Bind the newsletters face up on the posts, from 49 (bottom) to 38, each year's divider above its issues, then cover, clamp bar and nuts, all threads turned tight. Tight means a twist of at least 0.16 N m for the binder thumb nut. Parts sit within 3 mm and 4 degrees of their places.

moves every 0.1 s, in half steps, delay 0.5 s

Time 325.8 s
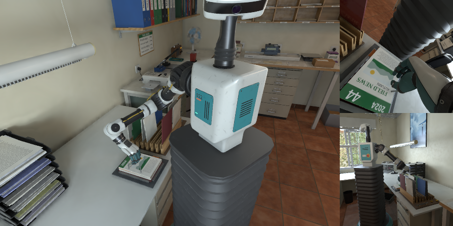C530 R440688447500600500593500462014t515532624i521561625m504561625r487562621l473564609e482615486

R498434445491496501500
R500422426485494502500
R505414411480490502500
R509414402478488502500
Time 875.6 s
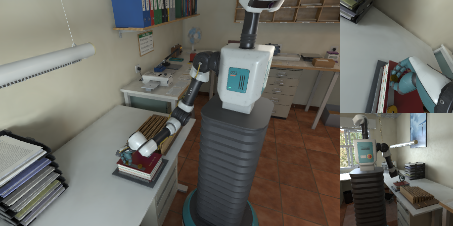C530 R432688442500600499431501572017t514529624i524562625m506561625r490543556l478542551e510639482

hold
R502494499500510500500
hold
hold
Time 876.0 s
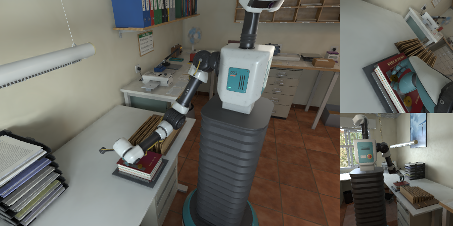C530 R432688442500600500496500600017t514529624i524561625m506561625r490543556l478542551e500632464

R502494499500498500500t503518494i498492497m500490495
Rt501508498i499497499m500496498
R502496499500492500500t500499500i500501500m500501500
R503496501500486500500t500497500i500502500m500502500
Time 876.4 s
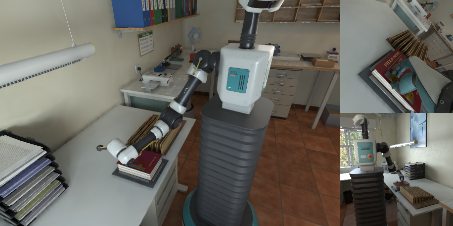C530 R432688442500600500513500599017t514529624i524562625m506561625r490543556l478542551e496628459

R503496501500468500500t500495500i500504500m500504500
R503496501500450500500t501494500i500507500m500508500r500500503l500499503
R503498501500424500500t501497500i500506500r500499504
R503498501500404500500i500503500m500504500r500498507l501498506
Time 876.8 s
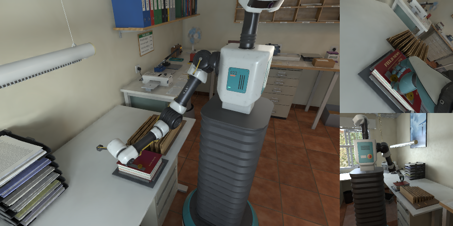C530 R432688442500600500512500599018t514529624i524563625m506562626r490543556l478542551e496628459

R503498501500390500500l500499504
R503496501498386501500r500500503l500500503
R501496502499386503500t501501500m500499500r500500502l500500502
R501496502499386503500r500500502
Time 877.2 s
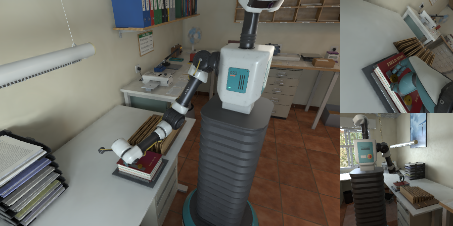C530 R432688442501600500487500599030t514523624i524568625m506568626r490542558l478541552e499631463

R502498499500388500500
R502498499499388498500r500500502l501500501
R501498497497386499500
R502496499497388499500
